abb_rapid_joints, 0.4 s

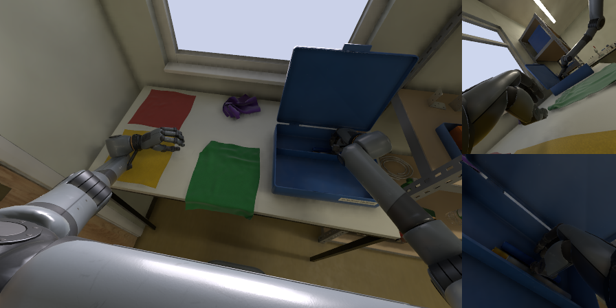R joints 20 41 -33 80 24 -40 34, 655 -320 831, 11 0 -99, 99 2 11, 20, tips 17 29 124, 25 65 125, 6 65 125, -13 40 66. L joints 26 34 -29 20 -31 94 50, 538 295 854, 27 -75 -60, -21 56 -80, 22, tips 17 -28 124, 25 -66 125, 6 -66 125, -14 -66 121. Torso joints 736. Base. Head 10 56. Camera 120 13 1479, 55 10 -83, 17 -99 0
T_ROB_R: MoveAbsJ [19.5,41.5,-32.7,80.2,23.5,-39.7,33.7], vmax, fine, tool0;
T_ROB_R: g_MoveTo 19.7;
T_ROB_R: Set_thumb [17.0,28.7,123.9];
T_ROB_R: Set_index [25.2,65.1,124.7];
T_ROB_R: Set_middle [5.6,64.7,124.8];
T_ROB_R: Set_ring [-13.1,40.3,66.3];
T_ROB_L: MoveAbsJ [26.0,34.1,-28.7,20.4,-31.2,93.8,49.8], vmax, fine, tool0;
T_ROB_L: g_MoveTo 22.1;
T_ROB_L: Set_thumb [16.9,-27.6,123.7];
T_ROB_L: Set_index [25.2,-66.0,124.6];
T_ROB_L: Set_middle [5.6,-66.4,124.9];
T_ROB_L: Set_ring [-14.3,-66.3,120.8];
Set_torso [736.2];
Set_base [0.0,0.0,0.0];
Set_head [9.9,56.0];

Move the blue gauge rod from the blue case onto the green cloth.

T_ROB_R: MoveAbsJ [20.0,40.8,-33.0,78.6,23.4,-38.8,33.5], vmax, fine, tool0;
T_ROB_R: g_MoveTo 24.6;
T_ROB_R: Set_thumb [16.1,23.5,124.2];
T_ROB_R: Set_index [25.3,65.0,124.8];
T_ROB_R: Set_middle [5.6,64.6,124.8];
T_ROB_R: Set_ring [-13.1,40.3,66.5];
T_ROB_L: MoveAbsJ [26.1,34.1,-28.7,20.3,-31.2,93.8,49.9], vmax, fine, tool0;
T_ROB_L: g_MoveTo 22.4;
T_ROB_L: Set_thumb [16.9,-27.5,124.0];
T_ROB_L: Set_index [24.8,-66.3,125.2];
T_ROB_L: Set_middle [5.6,-66.6,125.0];
T_ROB_L: Set_ring [-14.6,-66.3,120.8];
